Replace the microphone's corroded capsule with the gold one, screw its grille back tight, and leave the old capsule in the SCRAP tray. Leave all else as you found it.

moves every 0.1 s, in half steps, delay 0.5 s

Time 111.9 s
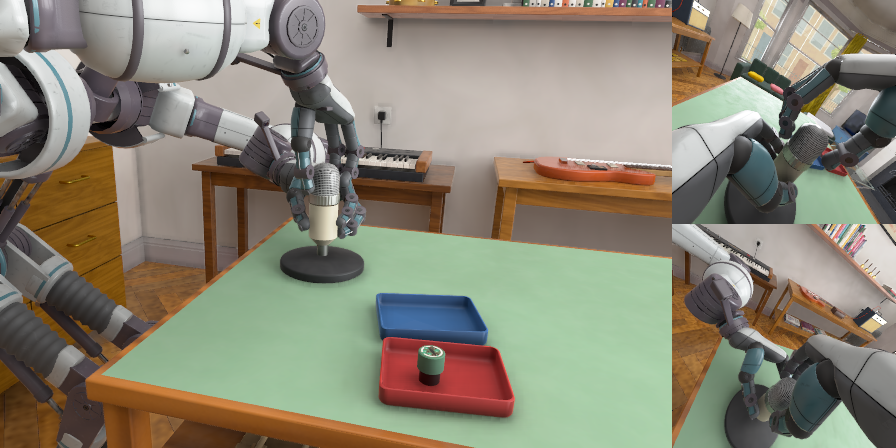C517 R496543456501600499553500585054t521521653i530595655m506596654e394492362 L496560455501543410400501499039t522472653i530414654m506412654e485560615

R501502498
hold
Rt500504500i500496500m500498501
Rt500506500i500494500m500494501
Ri500494500m500495500
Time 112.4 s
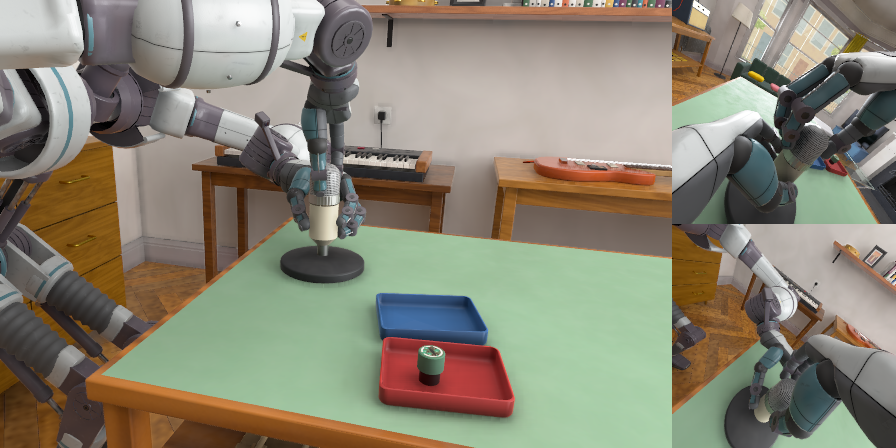C517 R496543456501600500510500599054t521521653i530595655m506596654e405495365 L496560455501543410400500499039t522472653i531414654m506412655e485560615

R501500498500502500500t500505500i500494500m500494500
R501500498500510500500t500504500m500495500
R502502501500530500500t501508498i500493498m500497499
R502502501500550500500t502520495i500486496m500494497
R502500501500568500500t503527493i499483495m500493497
R502500501501576498500t502524494i499485496m500494498e448492485
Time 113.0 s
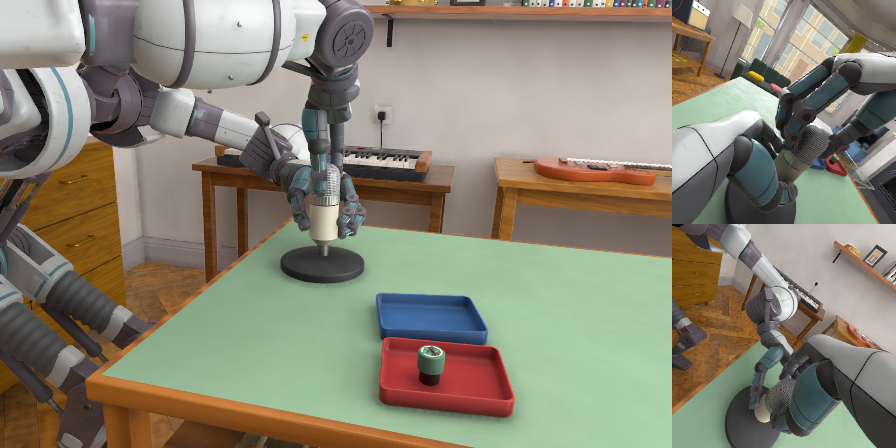C517 R496543456500600500510500599045t521525653i530590655m506591655e405495365 L496560455501543410400500499039t522472653i531414654m506412655e485560615

R502498501501578498500t502524494i499484496m500493498
R502498501501576498500t502523495
R503498502501576498500t502521495i500485497m500494499
R503498502501576498500t502520495i500486497e491472505
R503500502501576498500t501519496m501495499
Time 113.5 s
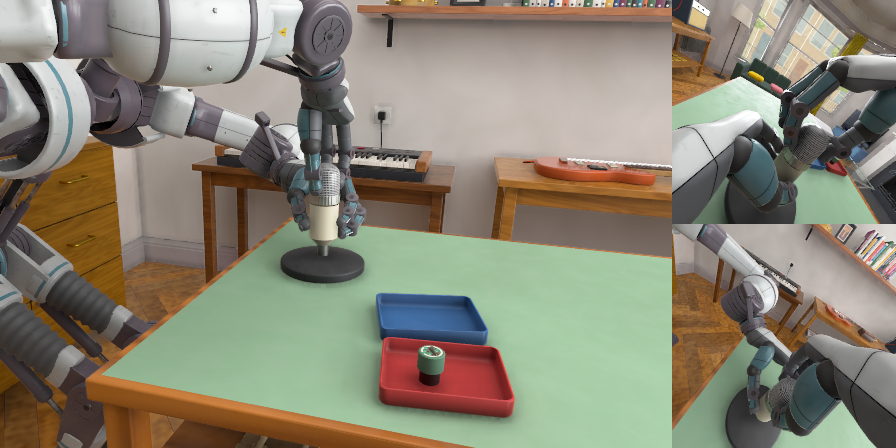C517 R496543456499600499541501591039t521528653i530587654m506588654e399493363 L496560455501543410400500499039t522472653i531414654m506412655e485560615

R504500501500578500500t501518496i499488497
R503500502498582499500t501516497i499489498m501496499e535448530
R503500502497588500500t502515497m500496499e554452535
R504500501500594500500i499490498
R504500501499598502500t502514498e583434563
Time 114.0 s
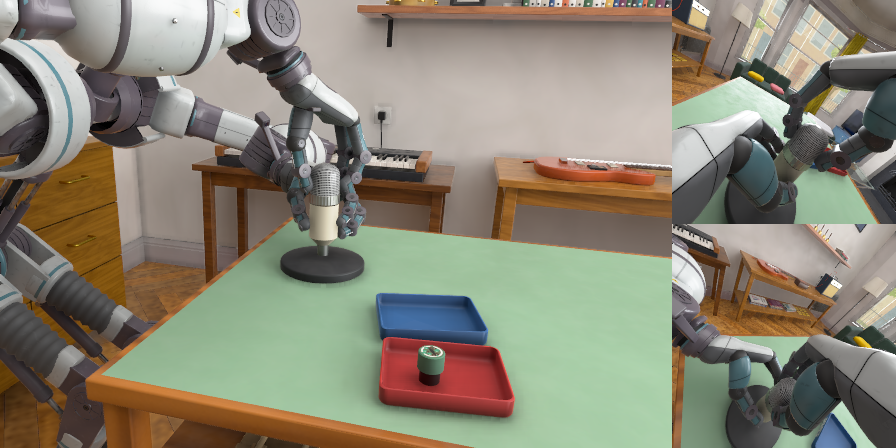C517 R496543456499600500589501545039t521528653i530587654m505587654e392488363 L496560455501543410400500499039t522472653i531414654m506412655e485560615

R504500501499602502500t502513498i500491498m500497499
R504500501498606503500
R503500500498610503500t502512498i500492498e595442592
R503502500498610503500
R503502500498610503500t502511498
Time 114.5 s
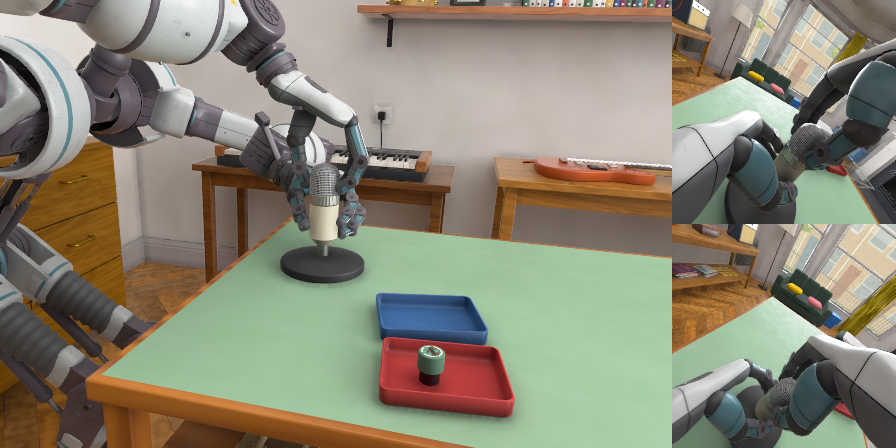C517 R497543456500600501596500473039t521528653i530587655m506588654e401476370 L496560455501543410400500499039t522472653i531414654m506412655e485560615

R501500498498610503500e572478574
R500500500499600504500
R500502500499582504500t502512497e543502539
R500500500499556504500e530510521
R500500500499528504500
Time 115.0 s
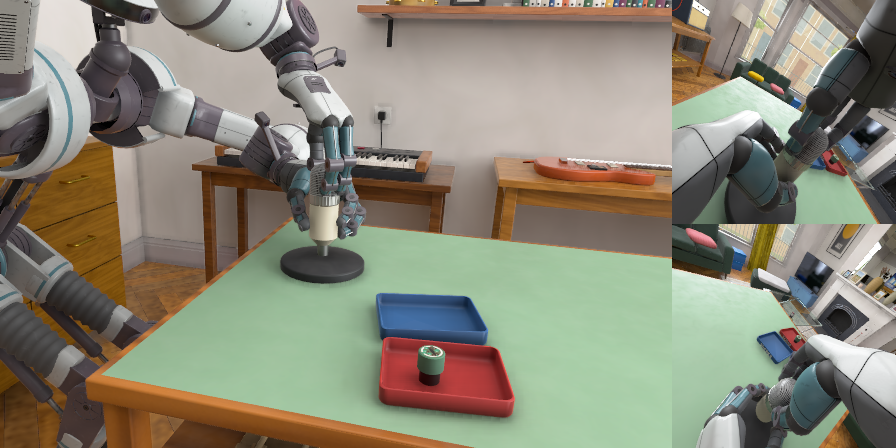C517 R497543456501600502535501406039t521528653i530587655m506588654e422462389 L496560455501543410400500499039t522472653i531414654m506412655e485560615

Rt502515497i499489498m500496499
Rt502517497i499488498
Rm501495499
Rt500510498i500493498m500498499
Rt500501500i500499500m500500499
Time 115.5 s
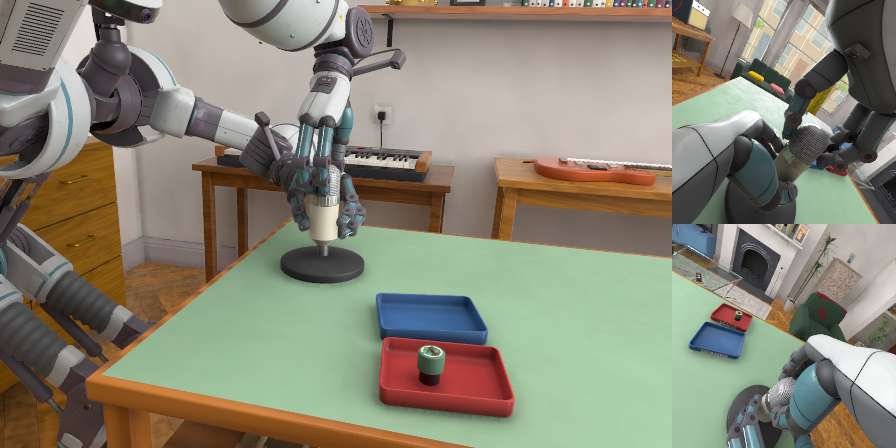C517 R497543455501600500460500408039t521528653i530588655m506588654e434460401 L496560455501543410400500499039t522472653i531414654m506412655e485560615

Rt500499500i500501500m500501500
R500500500500498500500m500501500
Rt499499499i500501499m500501500
Rm500502500
R502502501500490500500t499495500i500504500m500505500
R502502501500468500500t499494500i500507500m500506500
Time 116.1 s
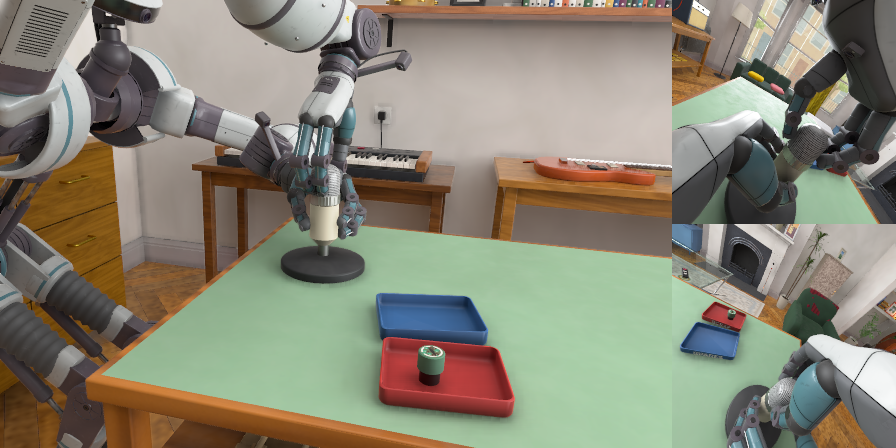C517 R497543455500600500457500410041t522527653i530588655m505588654e435460402 L496560455501543410400500499039t522472653i531414654m506412655e485560615

R502500501500442500500t500496500i500505500e477504474
R500500500500416500500t500498500
R500500500501400498500e446514442
R500498500501392498500
R499500502501392498500e423534420
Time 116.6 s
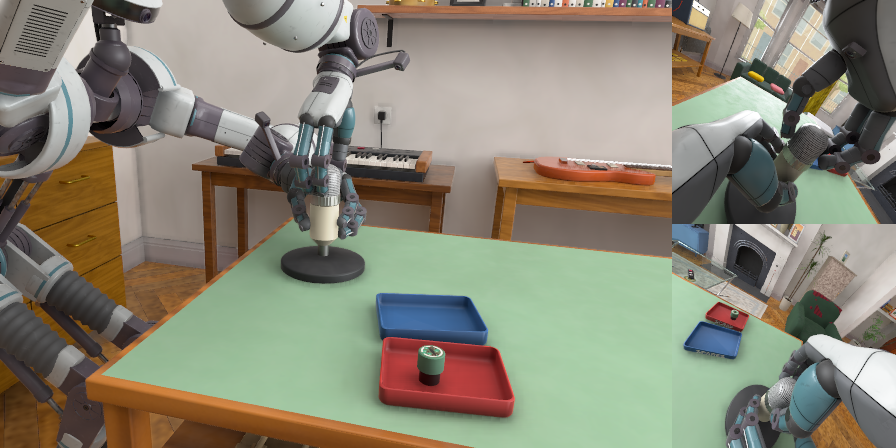C517 R497543456500600500462500408048t521524653i530592654m506592654e435460402 L496560455501543410400500499039t522472653i531413654m506412655e485560615

R499500502501392498500
R498500499501392498500e408564407
R498500499501390498500
R497502498501394498500
R498500499504400498500
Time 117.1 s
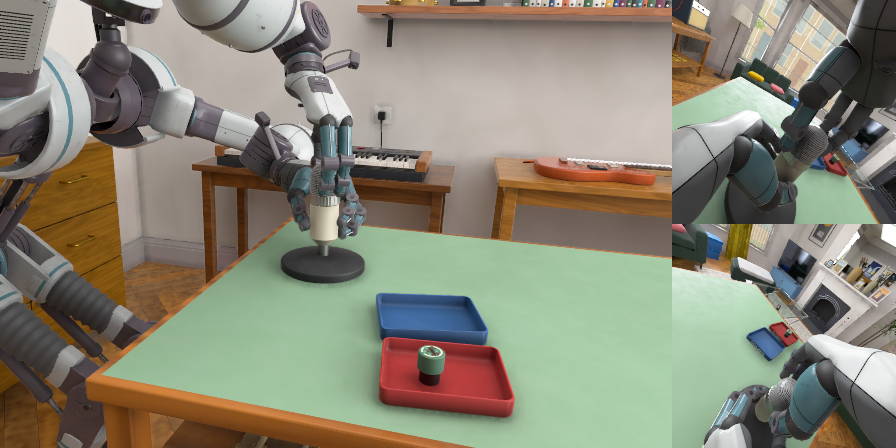C517 R497543456499600500539500408055t521520653i530596654m506595654e425462391 L496560455501543410400500499039t522472653i531413654m506412655e485560615

R498500499504408498500
R500500497504414498500
R500500497503420500500
R502500497503422500500
R502500497503424500500e494536488
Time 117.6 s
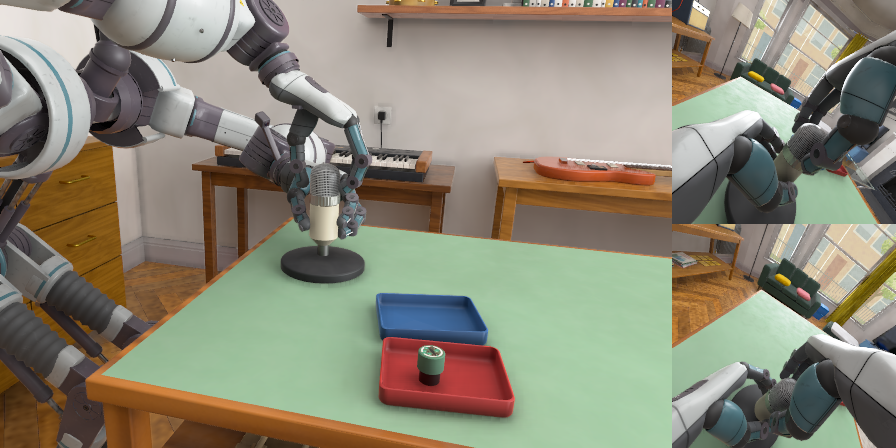C517 R497543456499600498597500478055t521520653i530596654m506595654e404476371 L496560455501543410400500499039t522472653i531413654m506412655e485560615

R502500497504424501500
R500502497503424502500
R501502498502422501500
R501500498502422501500e545518510 Lt500464489
R502500497500426503500
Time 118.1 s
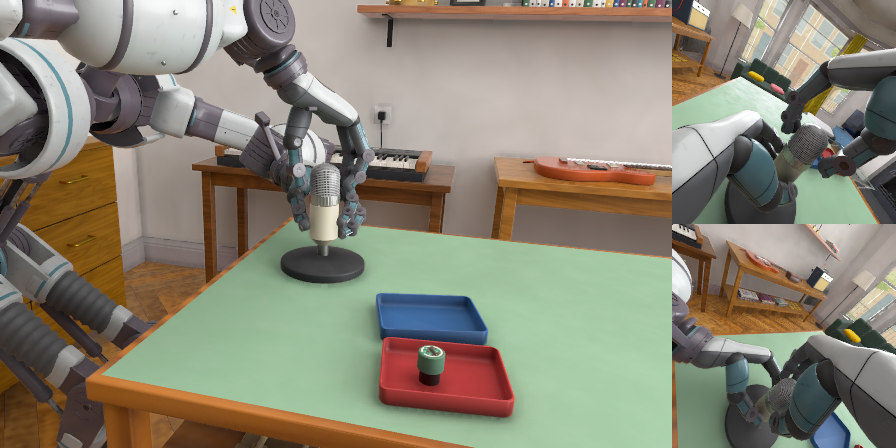C517 R496543456500600498587500549055t521520653i530596654m506595654e392487363 L496560455501543410400500499039t522472653i531413654m506412655e485560615

R501502498500434503500
R503500500500452503500
hold
R500500500500494503500
R500500500
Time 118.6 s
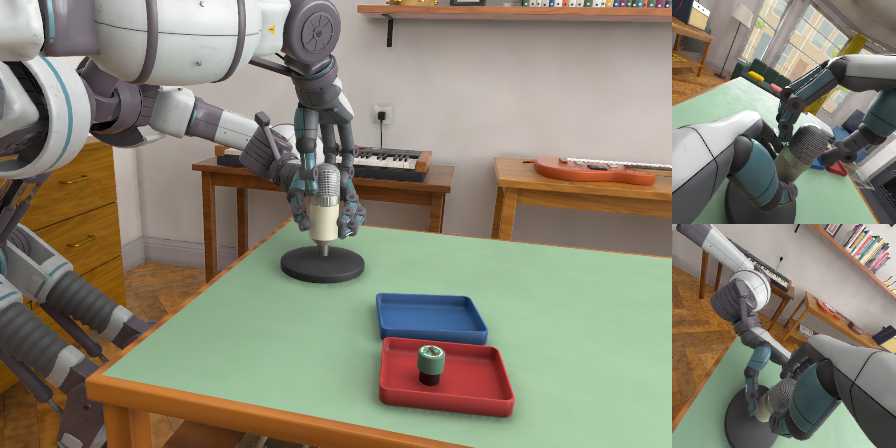C517 R496543456501600500537500593055t521520653i530596654m506595654e397493363 L496560455501543410400500499039t522472653i531414654m506412655e485560615

hold
Rt500504500i500497500m500497500
R501502498500502500500t500505500i500493500m500496500
Ri500496500
R501500498500502500500t500504500i500496500m500496500
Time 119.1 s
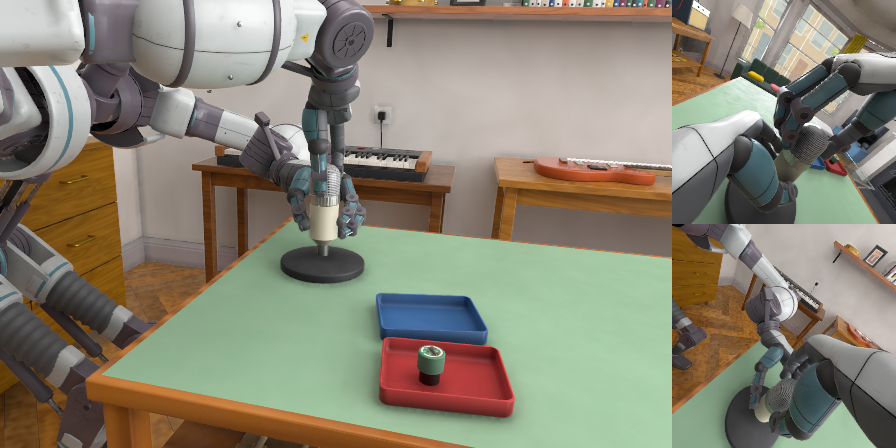C517 R496543456500600500510500600055t521520653i530596654m506595654e405494365 L496560455501543410400501499039t522472653i531414654m506412655e485561615

R502500501500514500500i500496500m500496500
R502502501500536500500t500503500m500496500e471504488
R500502500500558500500t500500501i500501500m500501500
R500502500501572498500t501504500i499499500m500501500
R502500501501578498500t501507499i499497499m501500500
R502500501501578498500i499495499m500499500
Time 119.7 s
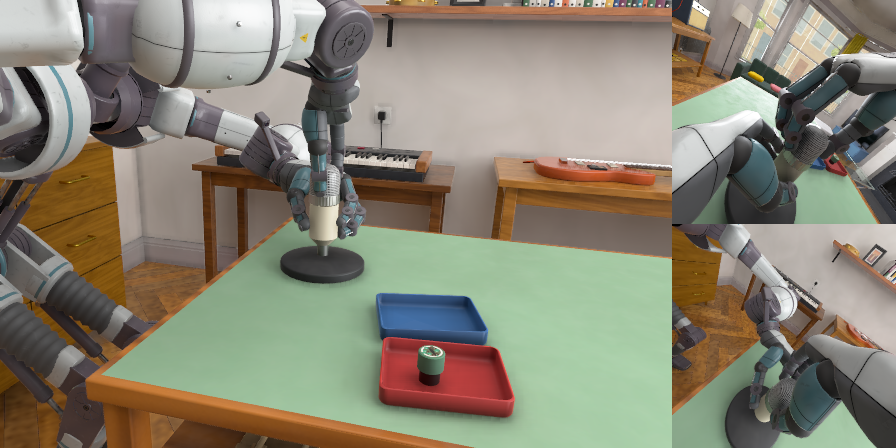C517 R496543456500600500511500599045t521525653i530590654m506591654e405494365 L496560455501543410400501499039t522472653i531414654m506412655e485561615

R503500502501578498500t501508499i500494499m500497500e473478499
R503498502501576498500
R503498502501576498500
R503500502500576500500e510466513
R503500502498578499500
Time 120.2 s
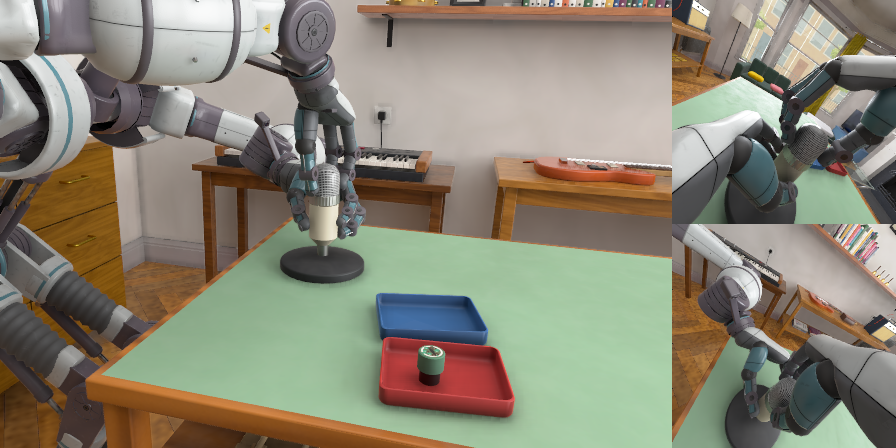C517 R496543456500600499557501582042t521527653i530589654m506590654e395492362 L496560455501543410400501499039t522472653i531414654m506412655e485561615

R504500501498582499500
R504500501498586499500e556450539
R506500502499592502500
R506500502499598502500e588436566
R506500502496604502500
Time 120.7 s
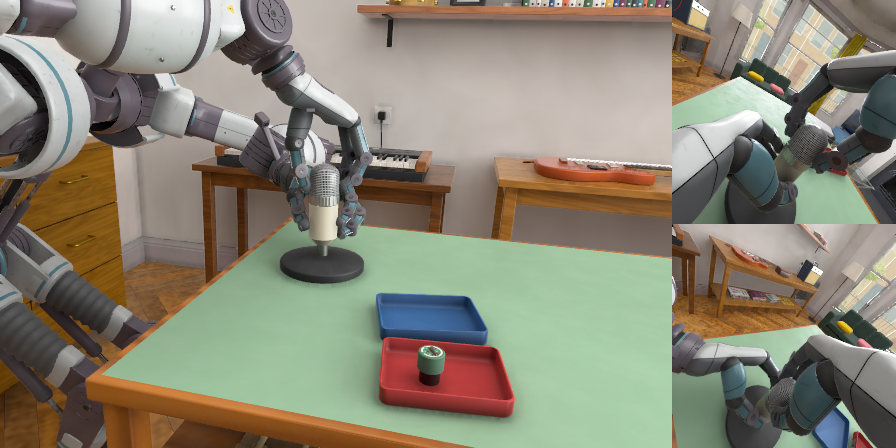C517 R496543456499600501596500528040t521527653i530588654m506588654e392485363 L496560455501543410400501499039t522472653i531414654m506412655e485560615

R504500501496608502500
R504500501498610503500e594444594
R503500500498610503500
R503502500498600503500
R503500500498582503500e557484557
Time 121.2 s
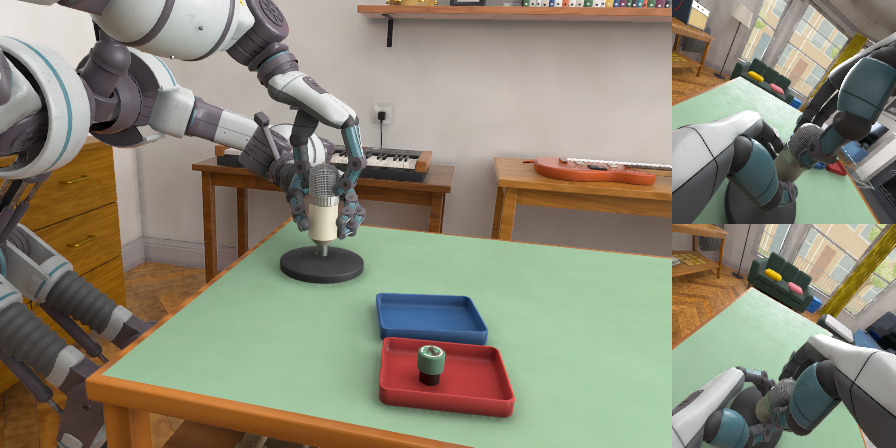C517 R497543456500600502588501453040t520527653i530587654m506588654e406472374 L496560455501543410400501499039t522472653i531414654m506412655e485560615

R502500501498554503500
hold
R502500501499506502500
hold
R502502501500500503500
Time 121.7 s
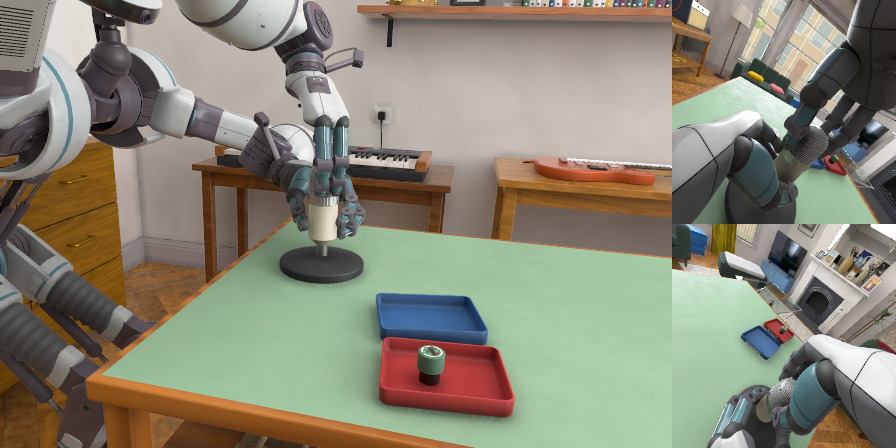C517 R497543455501600501514501401040t520527653i530588654m506589654e426460394 L496560455501543410400501499039t522472653i531414654m506412655e485561615

R502502501500502503500t503516497i500489498m500494498
R502500501502508501500t504528492i499481495m501489497
R502500501500516500500t505536488i499475493m501487496
R502500501500526500500m501487496
R502500501499534502500t504537487i499474492m500485495e516500515
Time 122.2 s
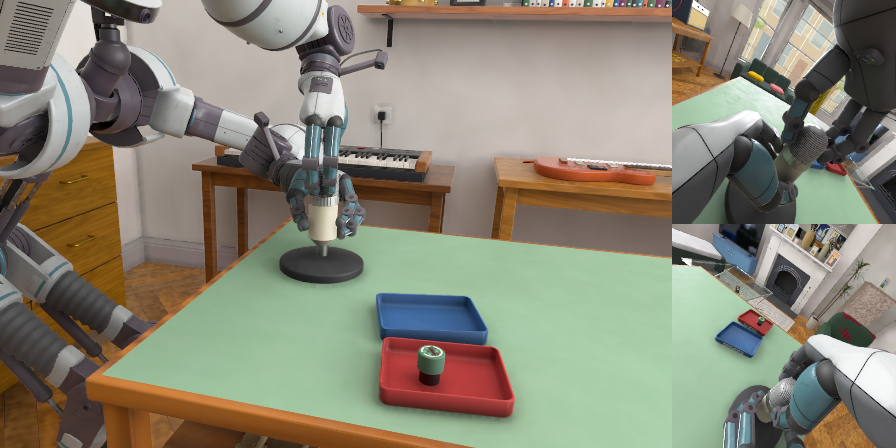C517 R497543455501600500490500401040t521528653i530588654m506589655e431459398 L496560454501543410400501499039t522472653i531414654m506412655e485560615

R503500500502536501500
R501500498502530501500e512508507
R500500500500522500500t503535488
R500500500500514500500e507508501
Rt502534489i500475493m502487496
